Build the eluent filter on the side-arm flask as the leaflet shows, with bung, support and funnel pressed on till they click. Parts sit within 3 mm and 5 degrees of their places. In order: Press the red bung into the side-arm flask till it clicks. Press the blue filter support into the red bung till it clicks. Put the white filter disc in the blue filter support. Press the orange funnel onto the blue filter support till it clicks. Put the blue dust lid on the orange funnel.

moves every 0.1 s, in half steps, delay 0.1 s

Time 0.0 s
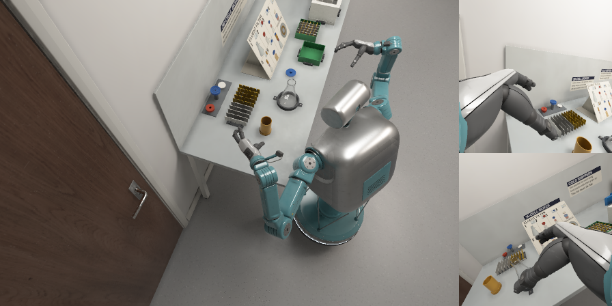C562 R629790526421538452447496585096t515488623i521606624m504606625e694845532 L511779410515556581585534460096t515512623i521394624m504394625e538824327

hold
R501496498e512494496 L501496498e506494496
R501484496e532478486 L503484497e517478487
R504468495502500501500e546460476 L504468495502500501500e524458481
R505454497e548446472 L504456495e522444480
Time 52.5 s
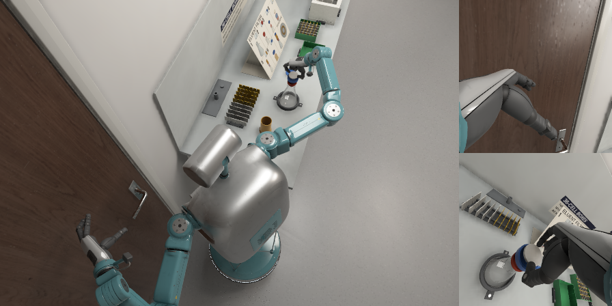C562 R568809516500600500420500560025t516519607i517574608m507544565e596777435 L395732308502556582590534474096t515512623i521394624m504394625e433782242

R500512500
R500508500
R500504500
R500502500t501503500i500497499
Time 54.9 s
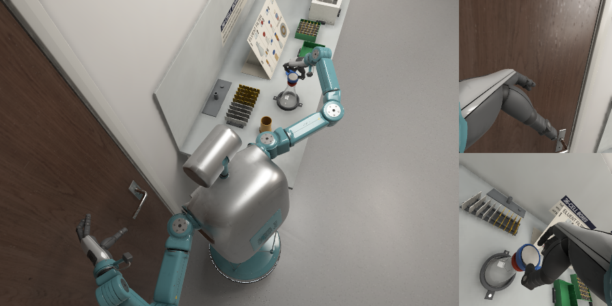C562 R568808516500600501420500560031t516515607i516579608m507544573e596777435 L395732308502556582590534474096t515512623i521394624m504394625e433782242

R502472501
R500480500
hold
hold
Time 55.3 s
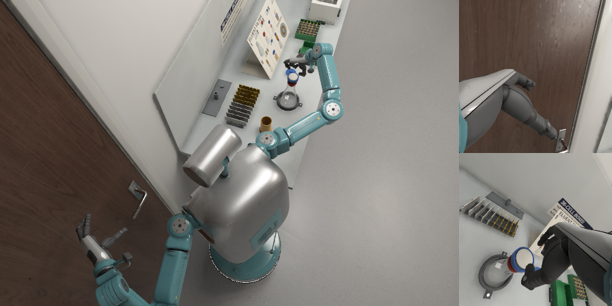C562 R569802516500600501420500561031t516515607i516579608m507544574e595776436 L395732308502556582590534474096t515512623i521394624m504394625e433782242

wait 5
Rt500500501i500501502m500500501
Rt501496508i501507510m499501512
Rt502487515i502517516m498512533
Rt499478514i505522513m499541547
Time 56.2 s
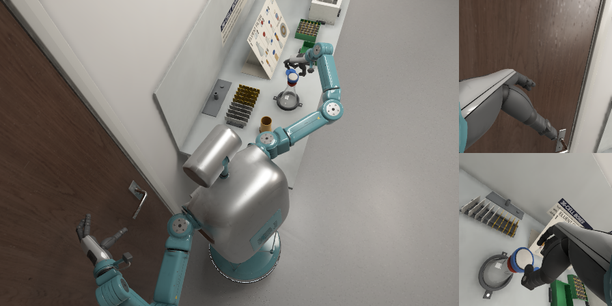C562 R569802516500600500420500560035t517513612i516584615m506543582e595776437 L395732308502556582590534474096t515512623i521394624m504394625e433782242

Rt499478508i505515507m501554538
Ri506506502m502549517
Rt499494499i504503499m502528502
hold
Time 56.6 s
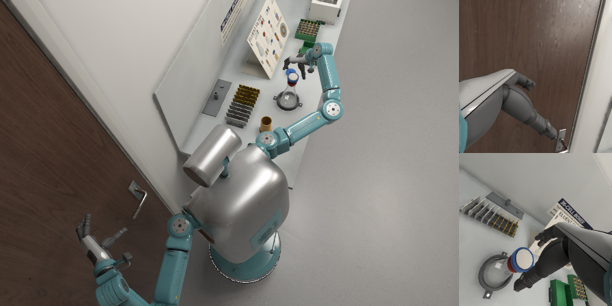C562 R569802516500600500420500560096t516489624i522603625m506599626e595776436 L395732308502556582590534474096t515512623i521394624m504394625e433782242

Ri501503499
R496496499t500507501i500494501m500497500
R486486491t500509501i500491501m500490500
R475476481t500508501i500491501m500488500
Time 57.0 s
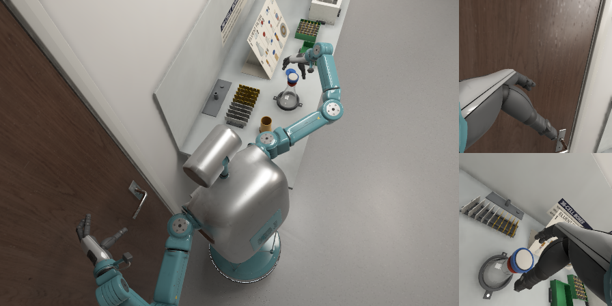C562 R568802516500600500420500560095t515492624i524602625m507604625e595776436 L395732308502556582590534474096t515512623i521394624m504394625e433782242

R464464469t500506500i500495500m500490500
R456460462t500505500i500495500
R453462457i500498500m500499500e507498485
R456470455t500508501i500495501m500497500
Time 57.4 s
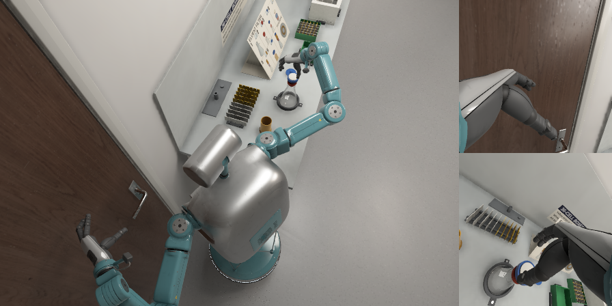C562 R560795509501600501420500561077t516500624i524593625m507592625e597774434 L395732308502556582590534474096t515512623i521394624m504394625e433782242

R467478461t500501500i500498500m500499500
R474486470i500499500
R484492480m500501500
R489494488
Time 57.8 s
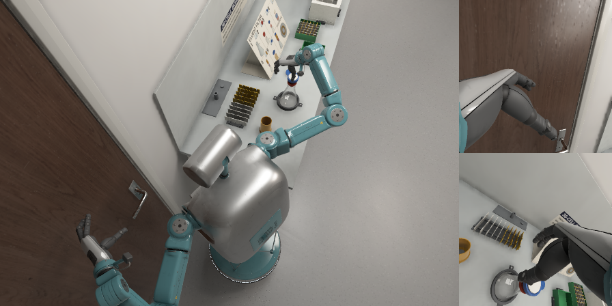C562 R554791501501600501420500561073t515503624i524591626m507591625e598774430 L395733308502556582590534474096t515512623i521394624m504394625e433782242

R494496494
R497498497
hold
hold
B499500500
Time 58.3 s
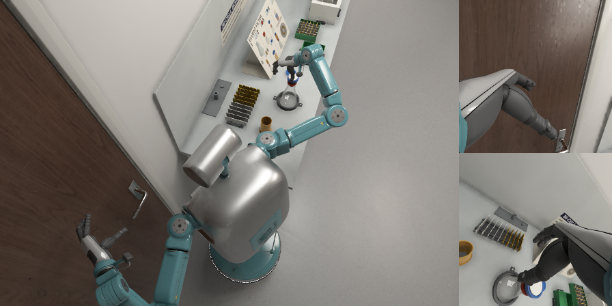C562 R553790500500600501420500560074t516502624i524591626m507591625e598774429 L395732308502556582590534474096t515512623i521394624m504394625e433782242

B493498502
B483495505
B472492507
B462489510
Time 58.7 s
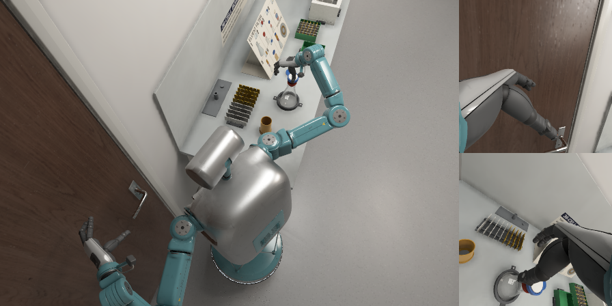C562 R555790498500600500420500560074t516502624i524591626m507591625e601774429 L399733305502557582591534475096t515512623i521394624m504394625e437782240

B454486512
B447484514
B442483516
B438482517
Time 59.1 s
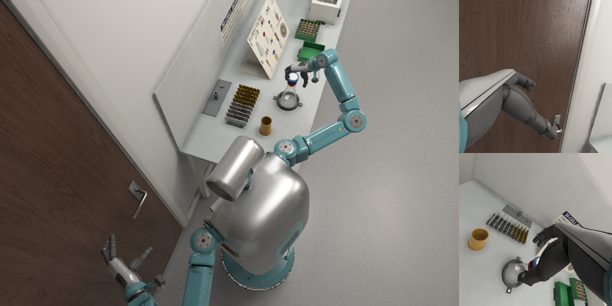C562 R569790490500600500418500557074t516502624i524591626m507591625e615774422 L420733290499557582591534478096t515512623i521394624m504394625e458782228

B437481517
B438481517
B441482516
B445484515
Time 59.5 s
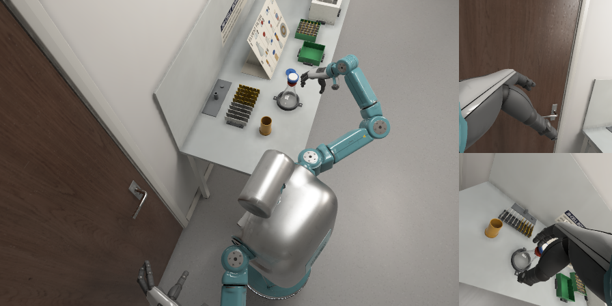C562 R587790480500600500415500552074t516502624i524591626m507591625e636774415 L449732272494556582592534483096t515512623i521394624m504394625e489782212

B452486513
B460488511
B469491508
B479494506
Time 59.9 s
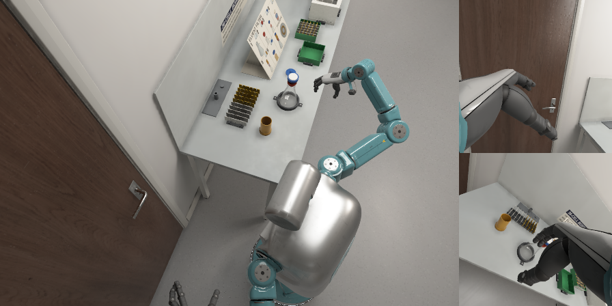C562 R600790473500600501413500549074t516502624i524591626m507591625e653774410 L470732261491556582593534487096t515512623i521394624m504394625e515782201

B490497503
B498496501
B498490502
B495480505
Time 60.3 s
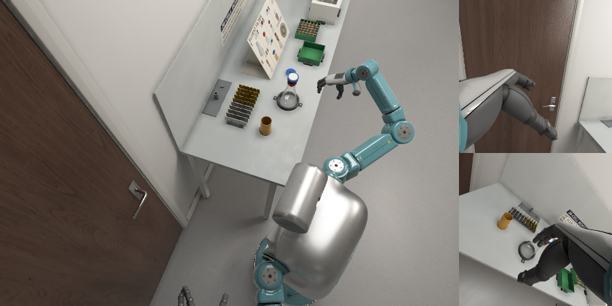C562 R603790472500600501412500548074t516502624i524591626m507591625e658774409 L474733259490556582593534487096t515512623i521394624m504394625e522782199

B492470507
B489460509
B487453511
B485447512
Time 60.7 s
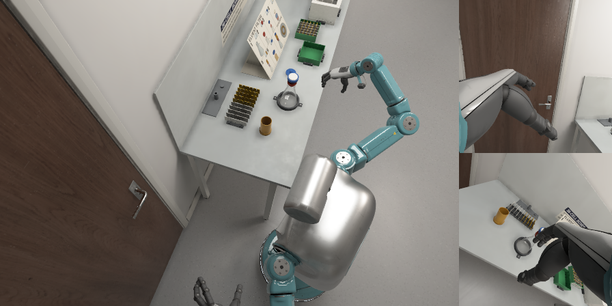C562 R610790482500600501411500546074t516502624i524591626m507591625e666774418 L487733266489556582593534490096t515512623i521394624m504394625e534782206

B484442513
B484438515
B483435515
B483435515
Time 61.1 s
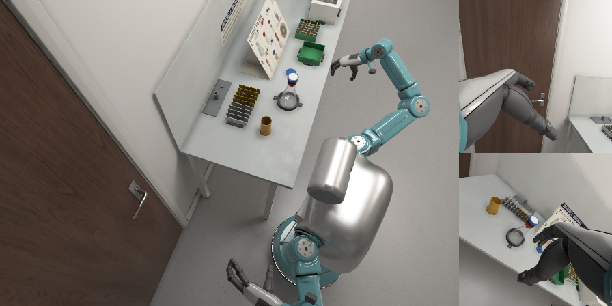C562 R624790501500600501409500542074t516502624i524591626m507591625e681774438 L510732279485556581594534494096t515512623i521394624m504394625e558782221

B483436515
B484438515
B485441514
B486446512
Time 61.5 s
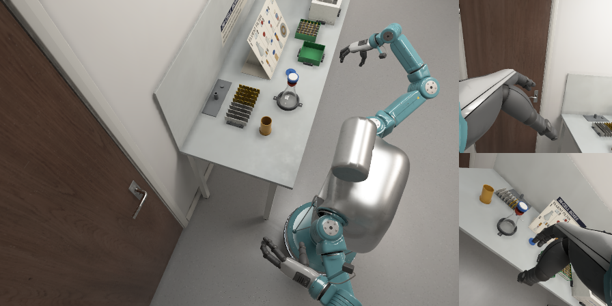C562 R638790521500600500408500538074t516502624i524591626m507591625e698774462 L534732295481556580594534498096t515512623i521394624m504394625e585782238

B487453511
B489461509
B492469507
B494478505
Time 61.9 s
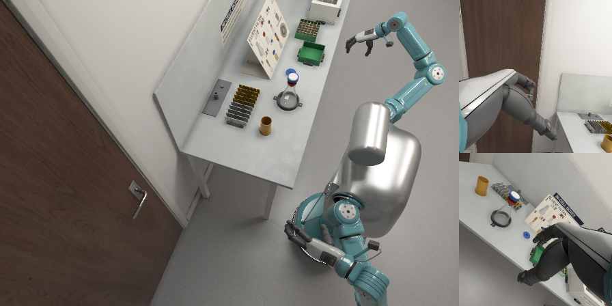C562 R647790536500600500406500535074t516502624i524591626m507591625e710774480 L551732306479556580594534501096t515512623i521394624m504394625e604782253

B497487503
hold
hold
hold
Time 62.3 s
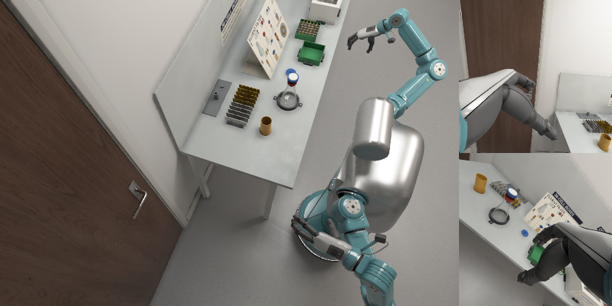C562 R649790540500600500406500534074t516502624i524591626m507591625e713774485 L554732309478557580594534501096t515512623i521394624m504394625e610782257

hold
hold
hold
hold
R479500487503496499500
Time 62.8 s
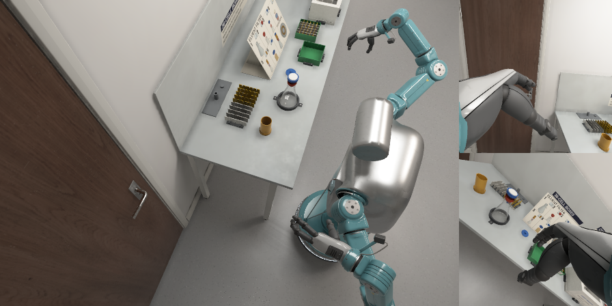C562 R649790539500600501406500535074t516502624i524591626m507591625e713774485 L554732309478556580594534501096t515512623i521394624m504394625e610782257

R457502471503490499500
R435502455504484495500
R421502446507482492500
R409504439508480490500
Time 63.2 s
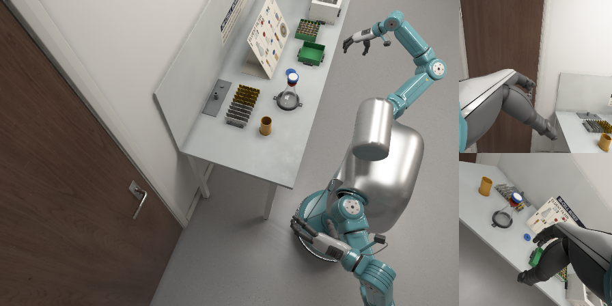C562 R641790534502600503404501529074t516502624i524591626m507591625e712774487 L554732309478556580594534501096t515512623i521394624m504394625e610782257

R404506436508478488500
R402508435508476488500
R400512434509474486500
R400514434508474488500
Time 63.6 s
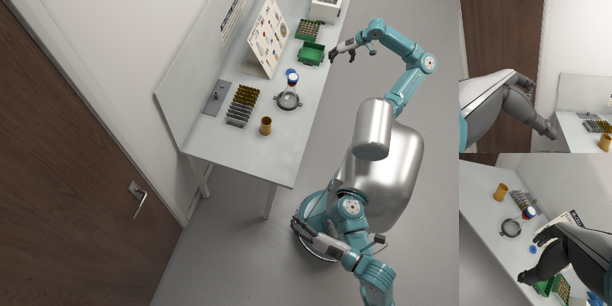C562 R622791521509599510401508514074t516502624i524591626m507591625e702774496 L554732309478557580594534501096t515512623i521394624m504394625e610782257

R401516437508472490500
R400518439507472492500e369546561
R400520439508472494500
R400522439508470496500
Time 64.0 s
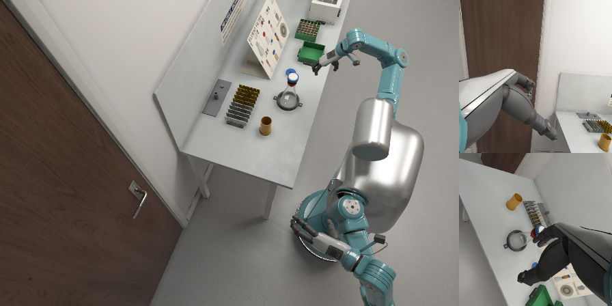C562 R602794508515597518401516495074t516502624i524591626m507591625e678782510 L554732309478557580594534501096t515512623i521394624m504394625e610782257

R402526439507468498500
R404528442508468503500
R405532443506468506500
R407536445505466510500
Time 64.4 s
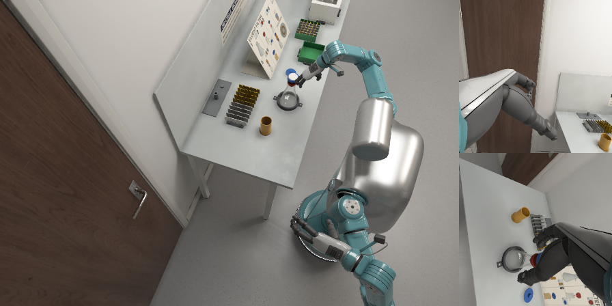C562 R582799495511596527405518475074t516502624i524591626m507591625e653788514 L554732309478557580594534501096t515512623i521394624m504394625e610782257

R407538445504466512500
R408542448504466514500
R410546448503466516500
R412550449502464518500
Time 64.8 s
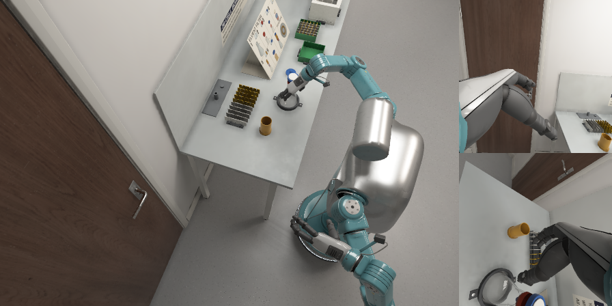C562 R562807484497595531413512453074t516502624i524591626m507591625e637794511 L554732309478557580594534501096t515512623i521394624m504394625e610782257

R413552451502464520500
R418556455501466517500
R427558460501468515500
R443554468501472511500
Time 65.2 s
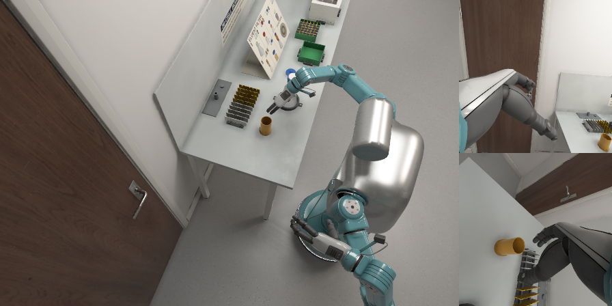C562 R543818473478593529426504433074t516502624i524591626m507591625e627802506 L554732309478557580594534501096t515512623i521394624m504394625e610782257

R461548478500478506500
R480536489499486504500
R495528496499494502500
R500516500
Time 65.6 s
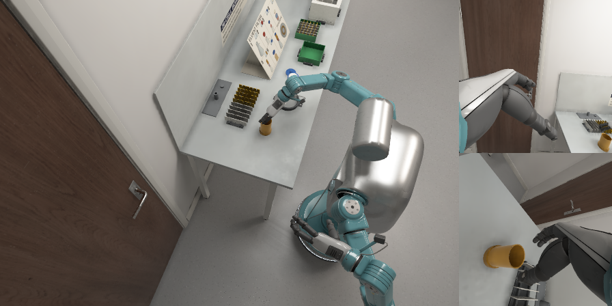C562 R534828468469592525438500422074t516502624i524591626m507591625e623808503 L554733309478556580594534501096t515512623i521394624m504394625e610782257

R500508500
R500502500
hold
hold
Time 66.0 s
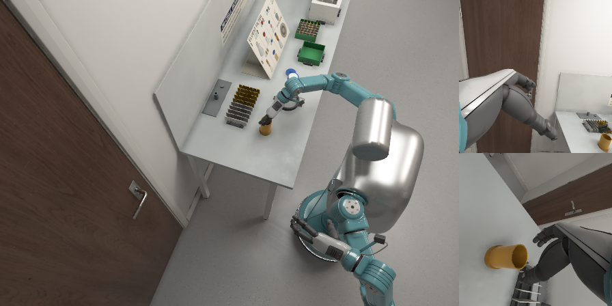C562 R534830468468592524439500421074t516502624i524591626m507591625e623810502 L554732309478556580594534501096t515512623i521394624m504394625e610782257

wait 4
R500516500
R498534499
R498546499
R501548498
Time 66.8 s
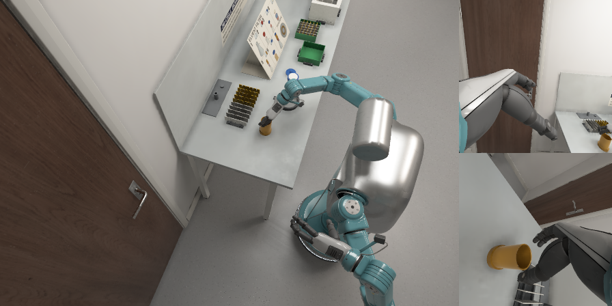C562 R534834468468592524438500421074t516502624i524591626m507591625e624811502 L554732309478556580594534501096t515512623i521394624m504394625e610782257

R501542498e511512499
R500534500t500504500i500498500m500497500
R499524502t500506500i500496500m500495500
R500516500i500496500m500495500
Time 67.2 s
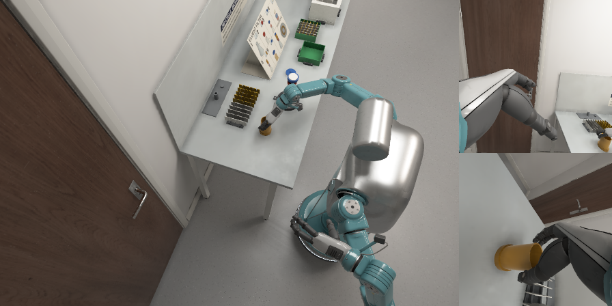C562 R534843467468592524438500421071t516504624i524590626m507590625e626814502 L554732309478556580594534501096t515512623i521394624m504394625e610782257

Rt499505500i500496500m500495500
R500502500t499505500i500496500m500495500
Rt500505500i500496500m500495500
Rt500505500i500495500m500495500
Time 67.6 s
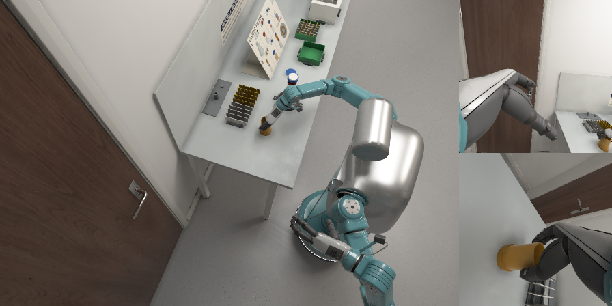C562 R534844467468592524439500421059t515510624i524585626m507584625e626815501 L554732309478556580594534501096t515512623i521394624m504394625e610782257

Rt500504500i500495500m500495500
Rt500499500i500495500m500499500
Rt500499500i501500500
Rt501510500i500497500m500496499
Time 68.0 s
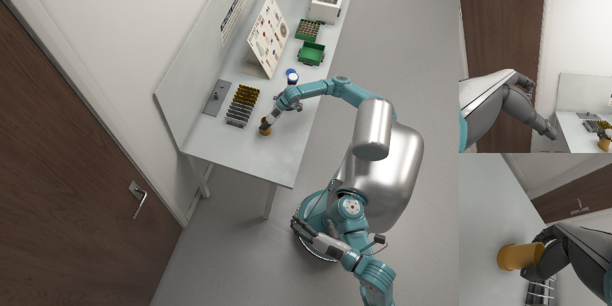C562 R534844467468592524438500421055t515511624i524580626m507581626e626815501 L554732309478556580594534501096t515512623i521394624m504394625e610782257

Rt501520498i499493499m500491498
Rt502526495i499488498m499488497
Rt501523495
R500490500t501524495i499487498m500486497
R500472500
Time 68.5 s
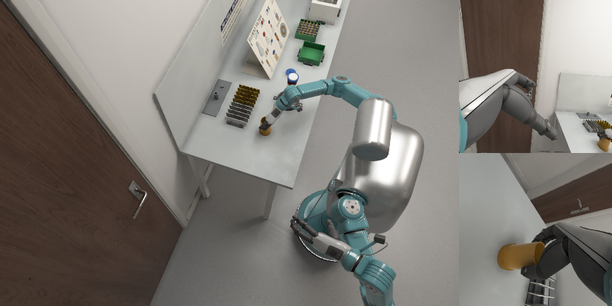C562 R534844467468592524438500421051t515514624i524580625m506580625e626815501 L554732309478556580594534501096t515512623i521394624m504394625e610782257

R504450506
R512430515500502500500
R521414526500506500500
R530404536500508500500
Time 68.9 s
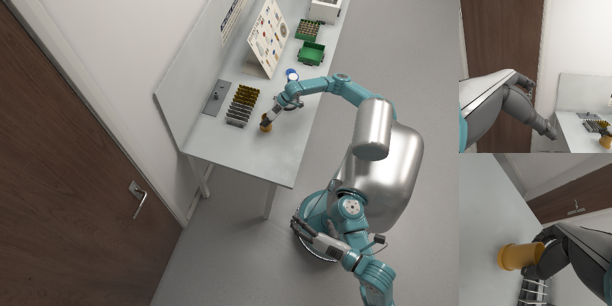C562 R535835469468592525438500421051t515514624i524580625m507580625e626811503 L554732309478556580594534501096t515512623i521394624m504394625e610782257

R537402546501508498500
R540402550501506498500
R543404555500506500500
R544408557500508500500
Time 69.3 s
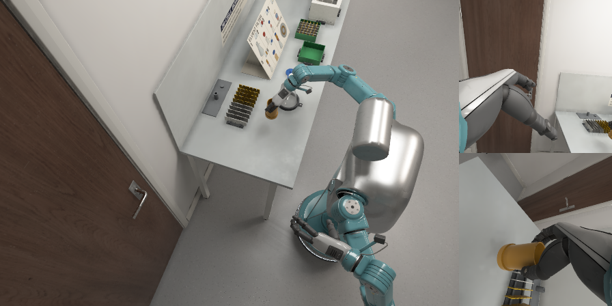C562 R542815478470592527434500425051t515514624i524580625m507580625e629801508 L554732309478556580594534501096t515512623i521394624m504394625e610782257

R547410560500510500500
R548412563500508500500
R549416567500508500500
R550422570500510500500
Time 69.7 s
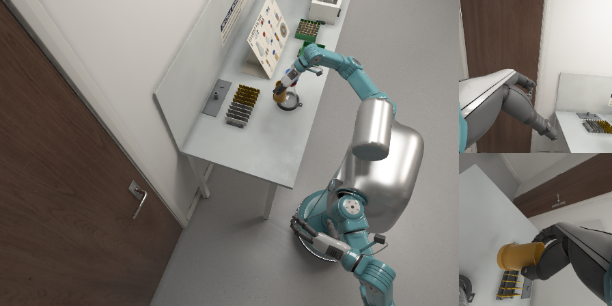C562 R551796490471592528430500429051t515514624i524580625m507580625e635792511 L554732309478556580594534501096t515512623i521394624m504394625e610782257

R553432573501512498500
R555444576501512498500
R550466570500514500500e544480507
R541494558500516500500
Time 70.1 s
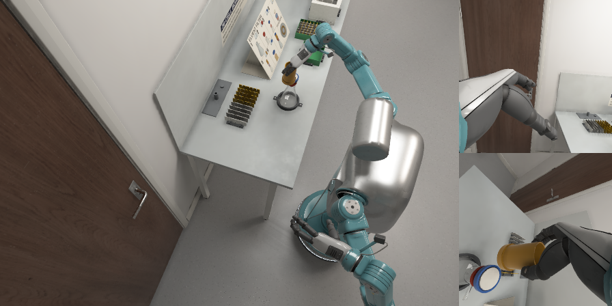C562 R562782506474592530425500434051t515514624i524580625m507580625e641785513 L554732309478556580594534501096t515512623i521394624m504394625e610782257

R528514537500512500500
R513522517503506499500
R503520505503504499500
R500512500500502500500
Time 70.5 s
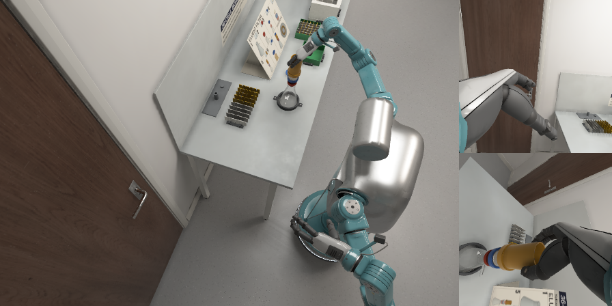C562 R569783514476592532420500440051t515514624i524580625m507580625e649785514 L554732309478556580594534501096t515512623i521394624m504394625e610782257

R500506500
hold
hold
hold
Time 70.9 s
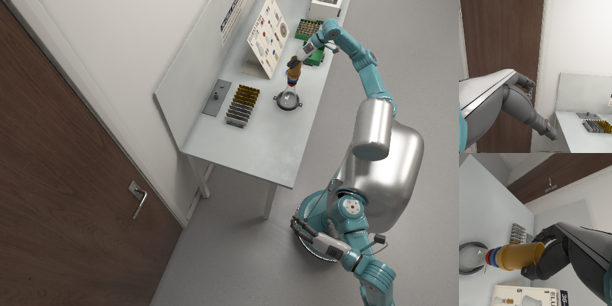C562 R568784515477592532419500441051t515514624i524580625m507580625e650786514 L554732309478556580594534501096t515512623i521394624m504394625e610782257

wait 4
R500506500t503535491i498482497m499482495
R502514501499500502500t504541488i498479496m499479494
R502522501t504542487i498478496m499478494
R502526501t504543487
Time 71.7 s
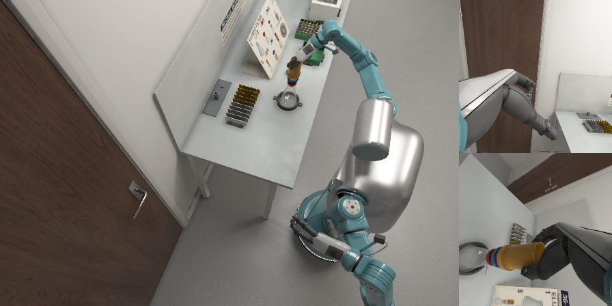C562 R569786515476592532419499441050t515514624i524579625m507579625e651787514 L554733309478556580594534501096t515512623i521394624m504394625e610782257

R500530500t504543486
R500532500
R500530500
R500526500
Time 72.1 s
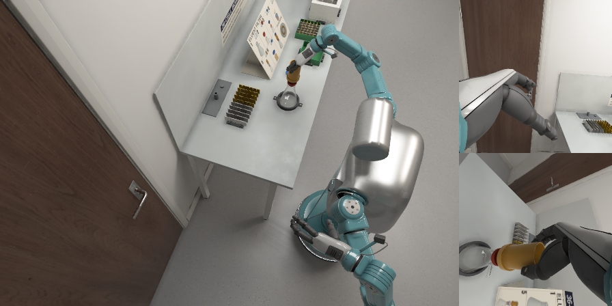C562 R569792515476592532419499441050t515514624i524579625m507579625e655789514 L554732309478556580594534501096t515512623i521394624m504394625e610782257

R500530500
R499536502
R499536504
hold
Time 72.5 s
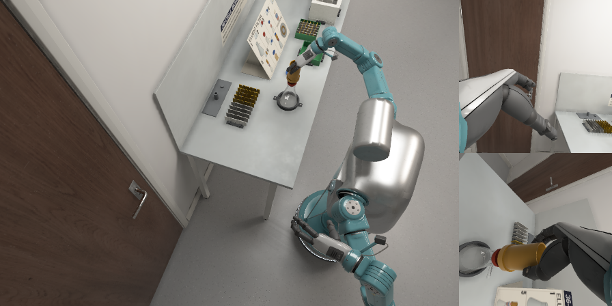C562 R569793514474591533419498442050t511514624i524578625m506580625e657790514 L554733309478556580594534501096t515512623i521394624m504394625e610782257

hold
hold
R496520505
R496508505
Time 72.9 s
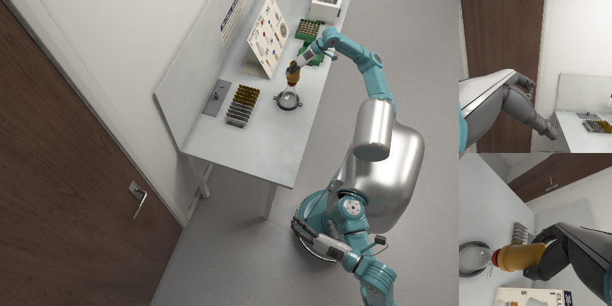C562 R569793514474591533419497442049t511514624i524578625m506580625e657790514 L554733309478556580594534501096t515512623i521394624m504394625e610782257

R498508506
R499508504
R499510502501500498500
hold
hold
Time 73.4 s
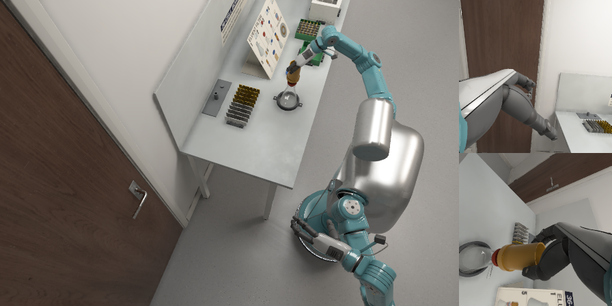C562 R569793514475591532419498441050t513514624i524578625m506579625e656790514 L554732309478556580594534501096t515512623i521394624m504394625e610782257

R499500504t505543486m499478493
R499494502
R499490502
R500488500
